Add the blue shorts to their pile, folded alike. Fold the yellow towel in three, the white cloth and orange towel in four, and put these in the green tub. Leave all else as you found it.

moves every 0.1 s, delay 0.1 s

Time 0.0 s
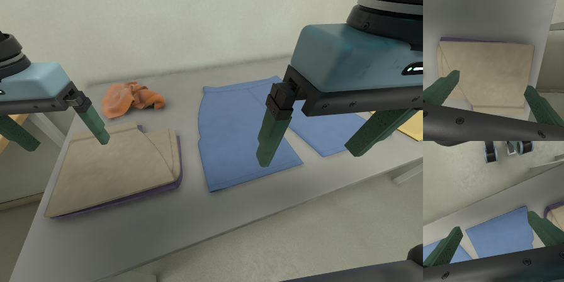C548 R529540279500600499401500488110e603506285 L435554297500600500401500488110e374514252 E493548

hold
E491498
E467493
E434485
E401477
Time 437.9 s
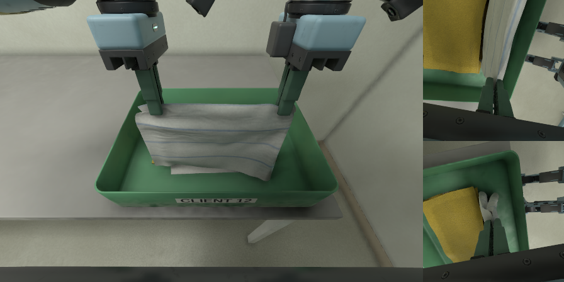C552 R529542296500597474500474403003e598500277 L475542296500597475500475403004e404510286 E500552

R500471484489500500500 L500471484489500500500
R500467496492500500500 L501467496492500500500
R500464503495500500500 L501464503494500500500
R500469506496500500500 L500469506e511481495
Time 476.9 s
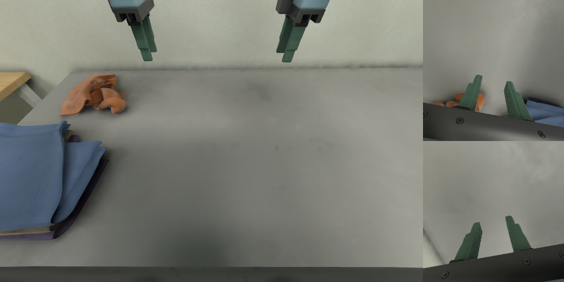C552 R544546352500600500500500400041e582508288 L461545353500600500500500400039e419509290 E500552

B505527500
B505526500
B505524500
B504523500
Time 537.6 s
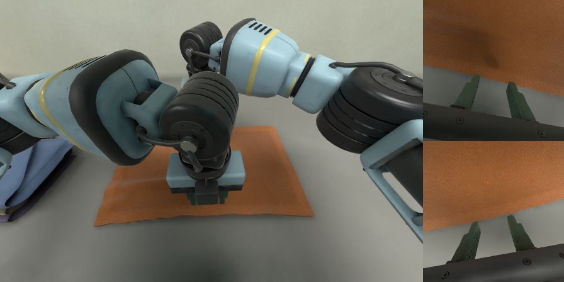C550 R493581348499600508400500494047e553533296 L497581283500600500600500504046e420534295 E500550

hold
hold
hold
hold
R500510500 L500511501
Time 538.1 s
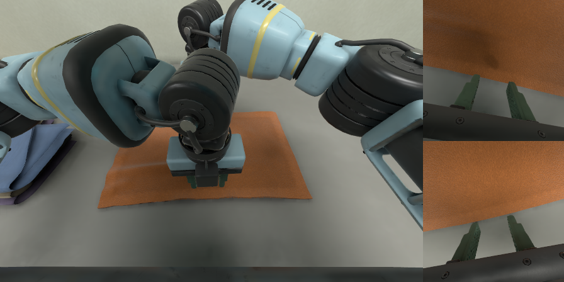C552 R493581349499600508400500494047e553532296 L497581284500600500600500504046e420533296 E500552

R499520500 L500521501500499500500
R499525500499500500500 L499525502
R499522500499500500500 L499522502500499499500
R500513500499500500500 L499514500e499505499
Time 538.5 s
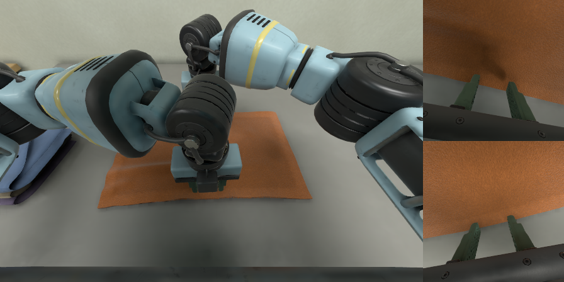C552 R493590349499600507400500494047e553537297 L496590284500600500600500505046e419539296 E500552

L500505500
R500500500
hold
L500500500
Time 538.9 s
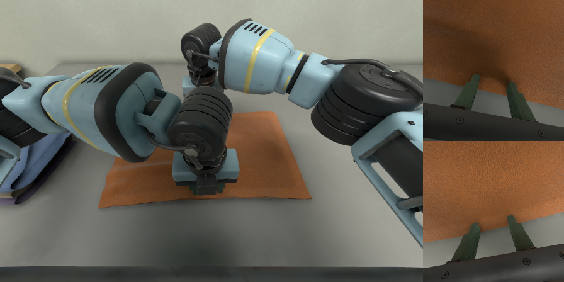C552 R493591349499600507400500494047e553538297 L496591284500600500600500506046e419539296 E500552

R499501500 L499502498
R499502499 L499503497
R499502499
hold
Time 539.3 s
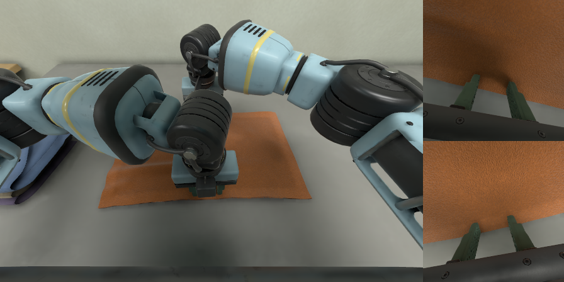C552 R492592349499600507400500494047e553538297 L496592284500600500600500506046e419540296 E500552

L500500500
hold
L500501500
R500502500 L500502500
R500504500 L500503500
R500504500 L500504500
R500504500 L500504500
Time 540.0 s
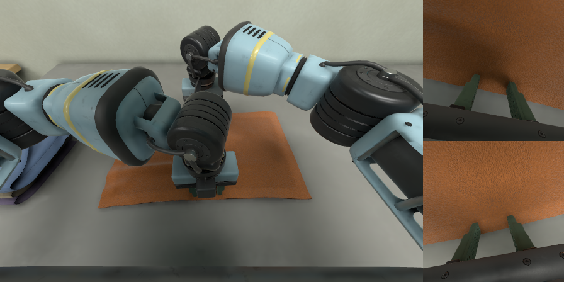C552 R492593349499600507400500494047e553539297 L496593284500600500600500506046e419541296 E500552

L500504500
hold
hold
R500503500500500500494 L500504500500500500495
hold
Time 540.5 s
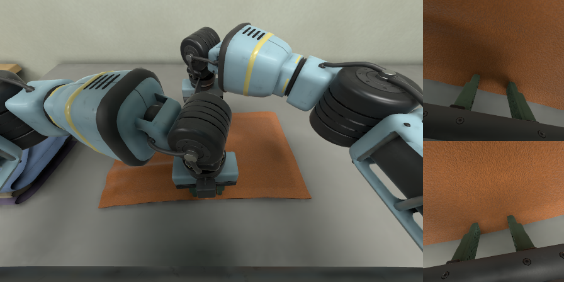C552 R492593349500600507400500494041e553539297 L496593284500600501600500506042e419541296 E500552

hold
hold
R500503501499500500492 L500504500499500500492
hold
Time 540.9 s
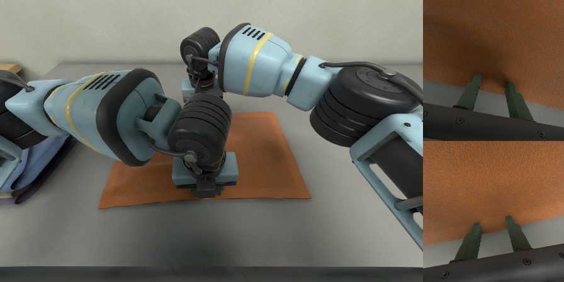C552 R492593349500600507400500494033e553539297 L496593284500600500600500506034e419541296 E500552

R500503500
hold
R500503500500500500493 L500504500500500500493
hold
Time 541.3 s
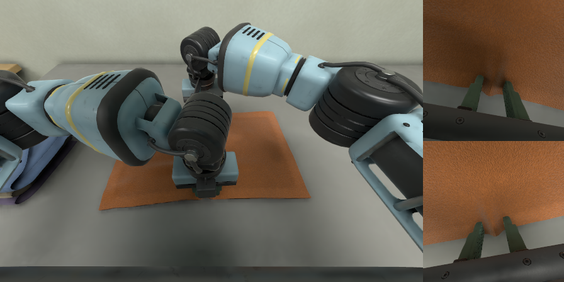C552 R492593349500600507400500494027e552539297 L496593284500600500600500506028e419541296 E500552

hold
hold
R500503501500500500493 L499504500499500500492
hold
hold
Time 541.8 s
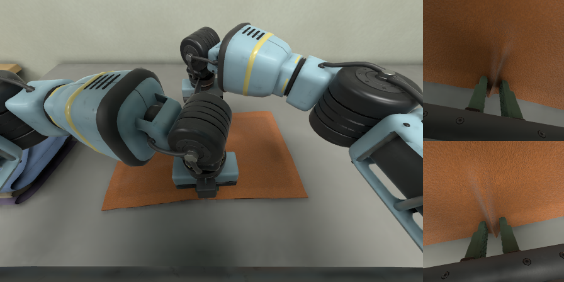C552 R492593349500600507400500494020e552539297 L496593284501600500600499506020e419541296 E500552

L500504500500500501500
R500503500500500500493 L500504500500500501493
hold
hold
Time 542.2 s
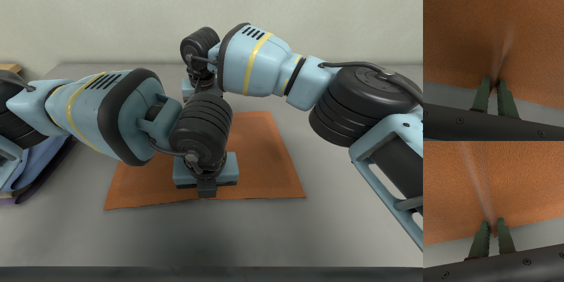C552 R492593349500600507400500494013e553539297 L496593284500600500600500506014e419541296 E500552

hold
R500503500500500500493 L499504500500500500493
R500503500500500500493 L499504500500500500493
hold
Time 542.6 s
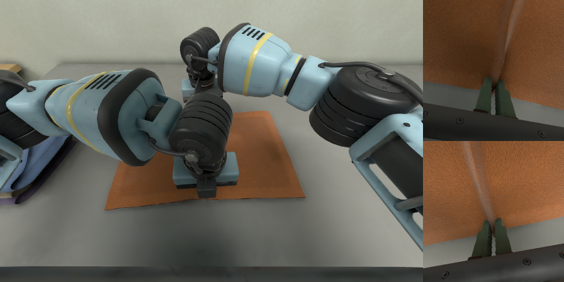C552 R492593349500600507400500494006e553539297 L496593284500600501600500506006e419541296 E500552

hold
hold
R501503501499500500490
hold
hold
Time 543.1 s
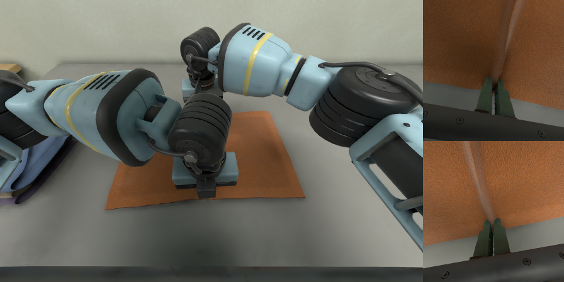C552 R492593349499600507400500494004e552539297 L496593284500600501600500506006e419541296 E500552

hold
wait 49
R501493500501501500500 L499493500499501500500
R502482500 L499482499
R503470501501502500500 L499470499499502500490
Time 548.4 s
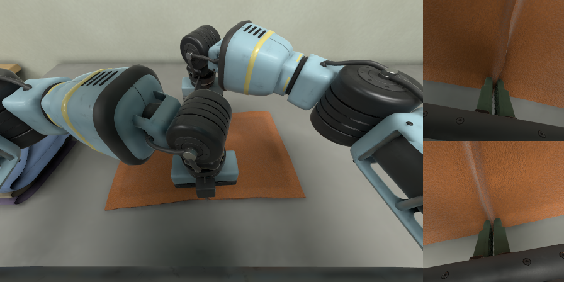C552 R493589349499600508400500495004e553537296 L496590283500600500600500505006e419539296 E500552

R505464500501504500500 L497463499498505500500
R510463500501509500500 L492462501498509500500
R515465500501513500500 L488465502498512501500
R518468500501515500500 L485468503498514501500
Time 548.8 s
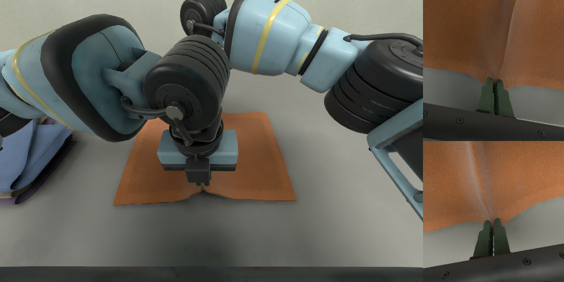C552 R497574349500600509400500507004e557529296 L493574284500600497600500493005e416531295 E500552

R520470500501515500500 L483470503498515500500
R520473499500515499500e508491500 L483473504498516500500e484475491
R519476498499515500500e511486497 L485476505499516500500e486474491
R519478497499515500500 L486478506500515501500e488480492
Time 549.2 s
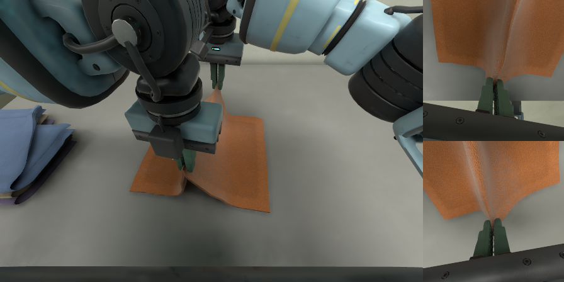C552 R505562348503600509404500529004e562523295 L486562286499600495596500471005e410522292 E500552

R518478495499515500500 L486479507500515501500e487481491
R517480493499515501500 L485479508500515500500e488478489
R517481491499515501500 L486481508499515500500e489482490
R517482490499515500500e514487495 L487482508499515501500e491486492
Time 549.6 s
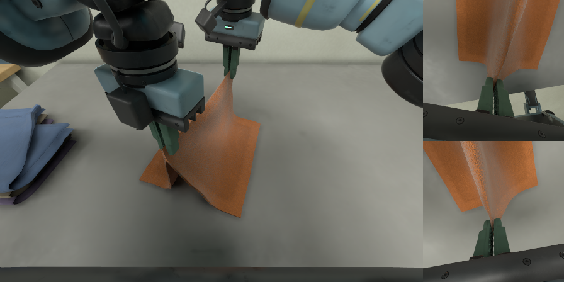C552 R512553345503600508413499549004e568517294 L480553289497600494587500451005e405514288 E500552

R516482490499515500500e513483493 L488482508500515501500e492488493
R514483489499515501500e513485493 L488483508500515500500e492487492
R514482488499515501500 L489483508501515500500e493490493
R514482486499515501500 L489482508501515499500e494495495
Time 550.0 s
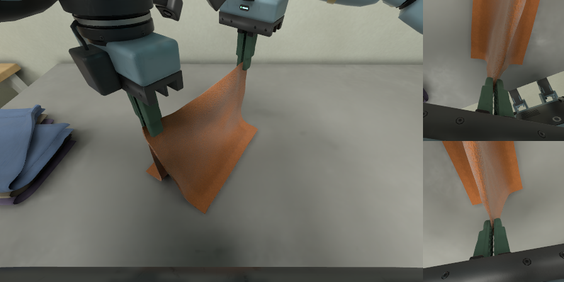C552 R520544340504600505428499569004e574511291 L474544293496600496572500431005e402509284 E500552

R513482485499515501500 L489481509501516499500e495497496
R512482483499515501500 L490482509501516499500e496498497
R512482480498515501500 L490483508501515500500e496493495
R512483478499516501500 L491484508501515500500e494489492
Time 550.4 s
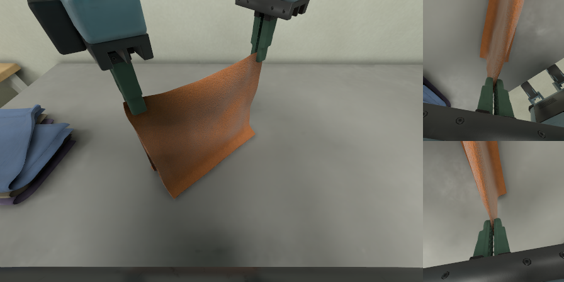C552 R524537333504600503443499582004e581507288 L470537296496600497557500418005e400507282 E500552

R510485476499516500500 L492485507501515499500e495491493
R508487475499515500500 L493487505500515499500
R507489475498515501500 L494489503500515499500
R506491474497515501500 L496491501499515499500
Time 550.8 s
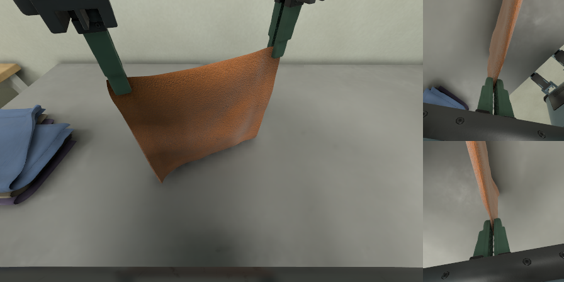C552 R528532323503600501462500593004e588504284 L467532298497600498538499407005e399505281 E500552

R506492472496515501500 L497492500497515498500e498497497
R505493469496515501500 L497493499496515498500e497494495
R504493467496514500500 L497493499497514498500e498496497
R503494465495514500500 L498494498497514498500e499501500
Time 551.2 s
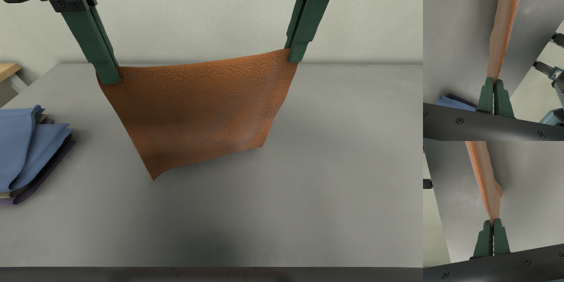C552 R530529310502600496483505598004e593502280 L466529298499600494517494402005e398504280 E500552

R503496465495514501500 L498496497497514498500e500504502
R502498471496512501500 L499498497497511499500e500504502
R501498480497508500500 L500499497498508499500
R500500490498504500500
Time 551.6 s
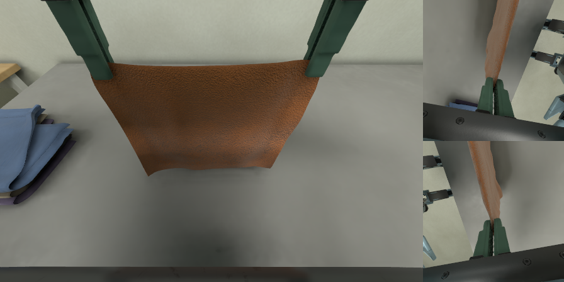C552 R531527297500599490499510599004e598500277 L465527297500599490500490401005e398505280 E500552

R500500497 L499500500
R500500500500501500500
hold
hold
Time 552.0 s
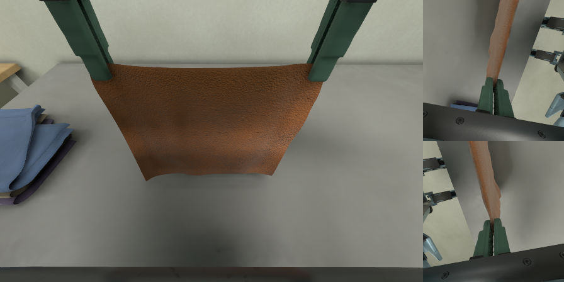C552 R531527296500599489501511599004e598500277 L465527297500599490499490401005e398505280 E500552

hold
hold
hold
hold
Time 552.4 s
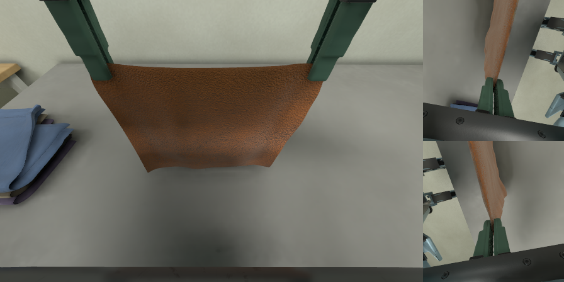C552 R531527296500599490501510599004e598500277 L465527297500599490500490401005e398505280 E500552

hold
hold
hold
hold
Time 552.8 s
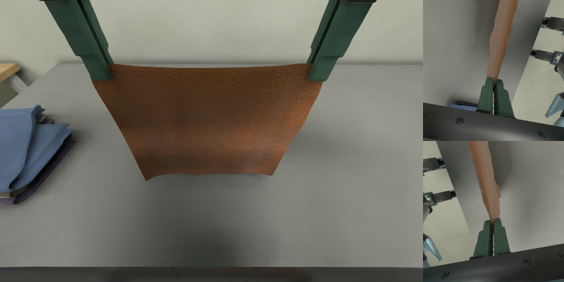C552 R531527296500599490501510599004e598500277 L465527297500599490500490401005e398505280 E500552

hold
hold
hold
hold
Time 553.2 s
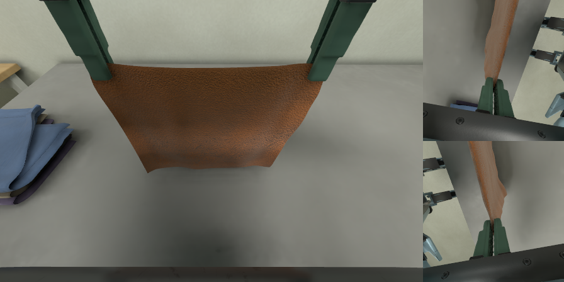C552 R531527296500599490501510599004e598500277 L465527297500599490500490401005e398505280 E500552

hold
hold
hold
hold
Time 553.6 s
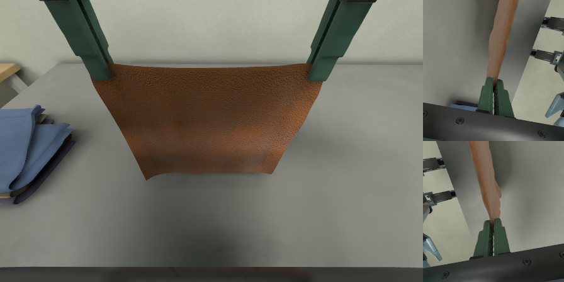C552 R531527296500599490501510599004e598500277 L465527297500599490500490401005e398505280 E500552

hold
hold
hold
hold
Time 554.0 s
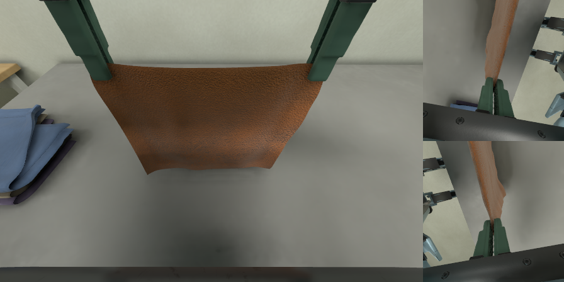C552 R531527296500599490501510599004e598500277 L465527297500599490500490401005e398505280 E500552

hold
hold
hold
hold
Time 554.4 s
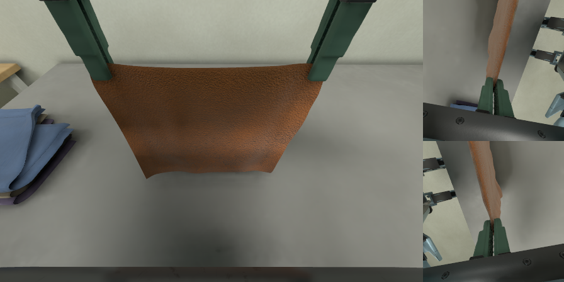C552 R531527296500599490501510599004e598500277 L465527297500599490500490401005e398505280 E500552

hold
hold
hold
hold
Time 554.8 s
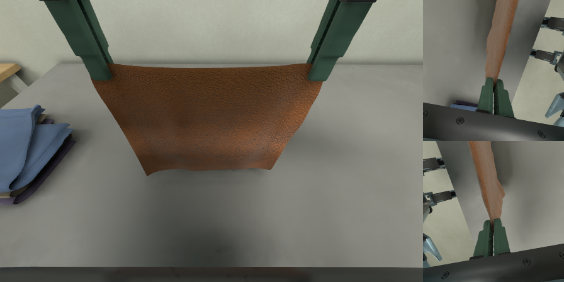C552 R531527296500599490501510599004e598500277 L465527297500599490500490401005e398505280 E500552

hold
hold
hold
hold
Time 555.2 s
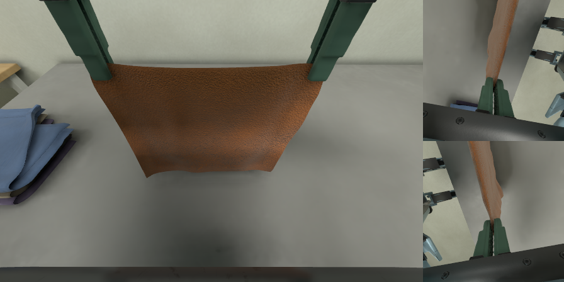C552 R531527296500599490501510599004e598500277 L465527297500599490500490401005e398505280 E500552

R500501498 L500501498499501500500
R500506491497500500500 L500506491497501500500
R500512486495500500500 L500512486495500500500
R500521495498500500500e505507501 L500520495498500500500
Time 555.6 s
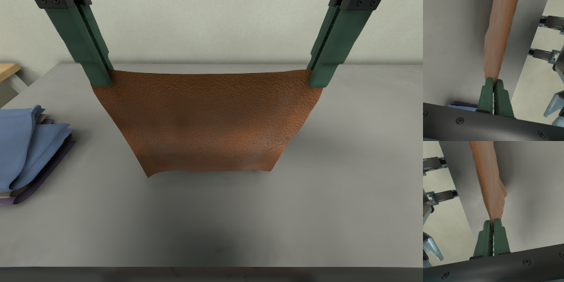C552 R531530293500599486501514599004e599501277 L465530294500599486499486401005e397506280 E500552

R500526511502501500500 L500526511502500500500e494507500
R500523525505501500500 L500523525505500500500e497500498
R500516534507500500500 L500516535507500500500e500500500
R500511539508500500500 L500511539508500500500e505504505
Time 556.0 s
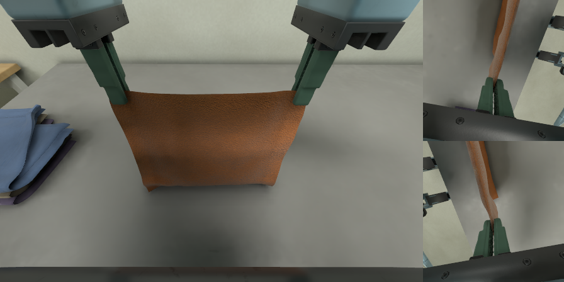C552 R531539302500600492501508600004e600505279 L465539302500600492499492400004e396508281 E500552

R500510540508500500500 L501511540508500499500e506505506
R500515537506500500500 L501514537506501500500
R500519533 L500519533504501500500
R501524531502501500500 L500524531
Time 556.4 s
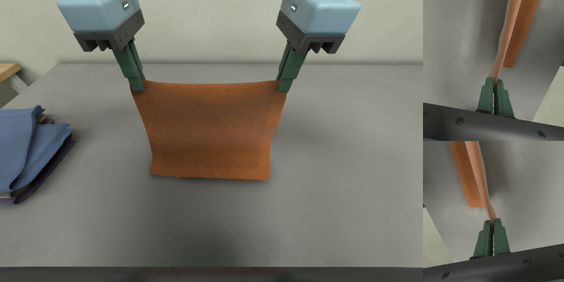C552 R531546318500600499501501600004e597509283 L465546318500600500499500400004e399512284 E500552

R500528529502501500500 L500528529502500500500
R500531528502500500500 L500531528502500500500
R500532527502500500500 L500532527502500500500
R500532527 L500532527502500500500
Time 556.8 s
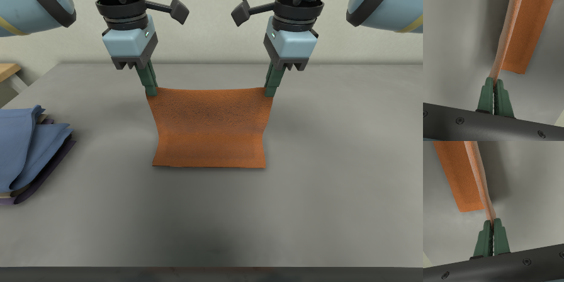C552 R531559330500600501501499600004e594516286 L465558330500600501499501400004e401519287 E500552

R500532527502500500500 L500532528502500500500
R500530527 L500530528502500500500
R500529527502500500500 L500530527502500500500
R500529528503501500500e490512506 L500529528502500500500
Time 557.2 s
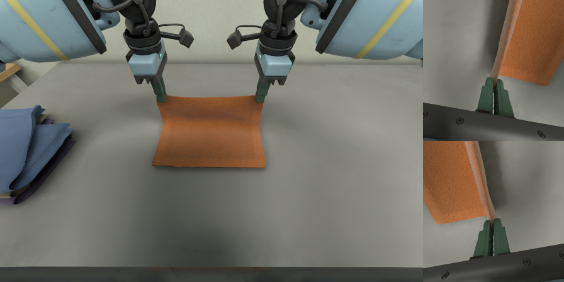C552 R531572342500600503501497600004e590523290 L466572342500600503499503400004e406526291 E500552

R500530528 L500529528502500500500
R500529527502500500500 L500529528503500500500
R500529526 L500529527
R500523522502500500500 L500523521
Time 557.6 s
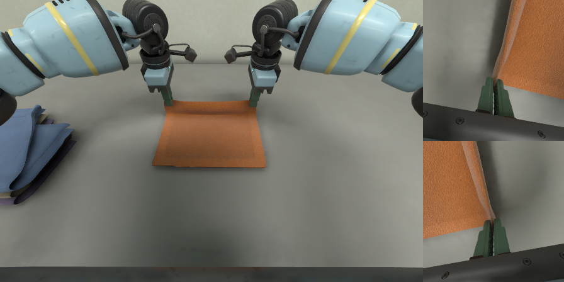C552 R531586354500600505501495600004e583530293 L466586355500600505499505400004e412532294 E500552

R500516514 L500516514
R500507507 L500508507
L500502502501500500500
R500500500
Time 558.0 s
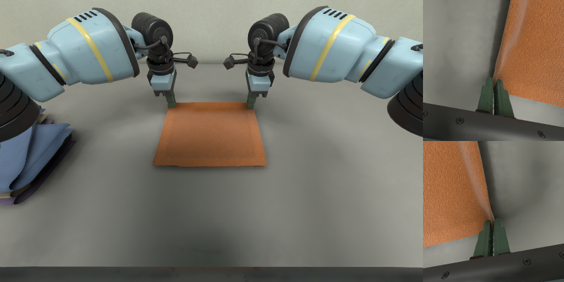C552 R531589357500600506501494600004e580532294 L466589358500600506499506400004e415535295 E500552

L500500500501499500500
hold
R500500500501500501500
hold
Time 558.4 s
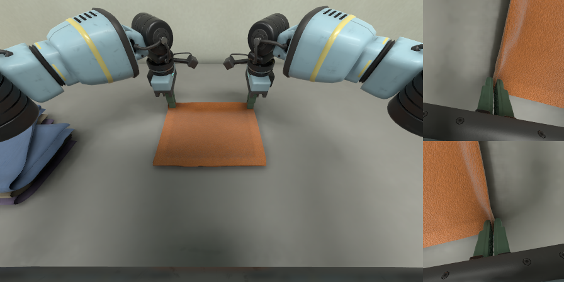C552 R531589357500600507501493600004e581532294 L466589358500600507499507400004e415535295 E500552

hold
hold
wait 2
R500500501500500500522 L500500500500500500522
hold
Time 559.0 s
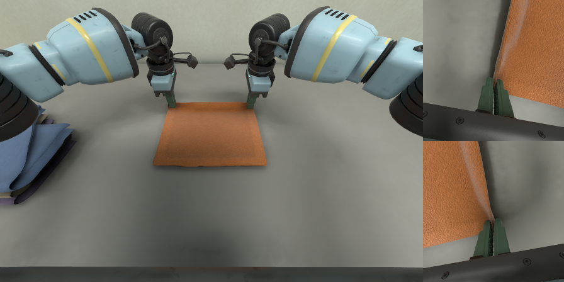C552 R531589357500600507501493600006e581532294 L466589358500600507499507400015e415535295 E500552

R500500500
hold
hold
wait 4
R500487502500500500503 L500486502500500500503
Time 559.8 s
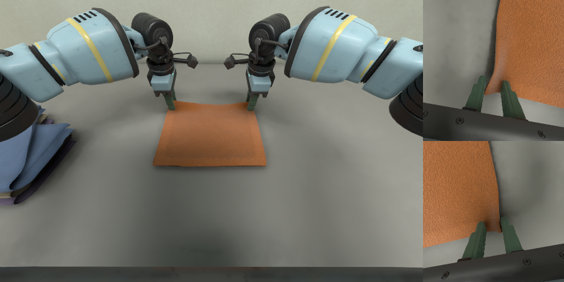C552 R531589357500600507501493600026e581532294 L466589358500600507499507400026e415535295 E500552

R500474504500501500506 L500474504500500500506
R499472503500505500500 L501472502500496500500
R499481501499510501500 L502480498499490499500
R497486501499514501500 L503486495499486499500
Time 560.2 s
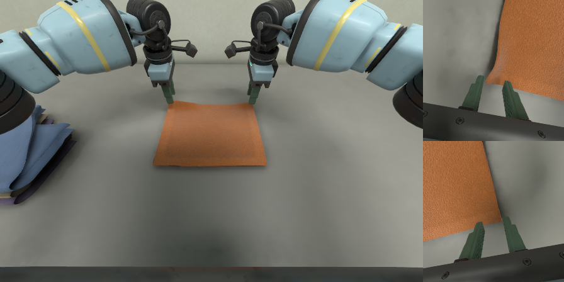C552 R531579358500600507508493599032e579528294 L466579358500600506506506400032e417530295 E500552

R496489500499517501505 L504490491498484500505
R494492499499518502500 L506492485498484500500
R493493499499518502503 L508492482498484499503
R492494499499518502500 L509494480498483499500
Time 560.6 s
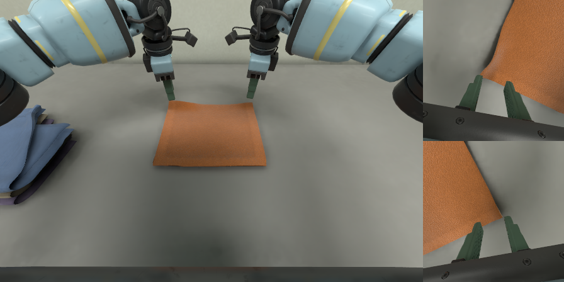C552 R529576358499600506531495595040e576526294 L468575354499600504527504404041e415528294 E500552

R491495500499518502500 L509495479498483499500
R491497500499518502500 L511496478498484500500
R489497499499517502505 L512497477498484500505
R489498499499517502500 L512498477498483499500
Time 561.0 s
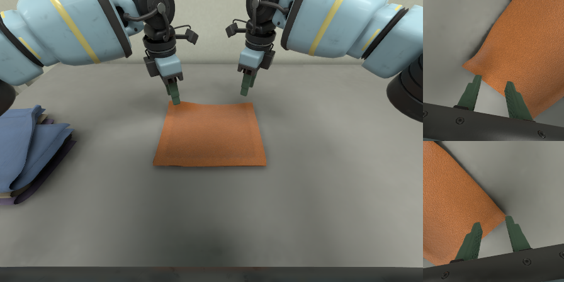C552 R525573358497600505558498582045e573525295 L473573343499600502552502415045e413526293 E500552

R490499499499517501500 L511499478498483499500
R489500499499517501500 L511500480498483499500
R488501499500517501504 L512501480499483500504
R488503499500517501500 L513502481499482500500
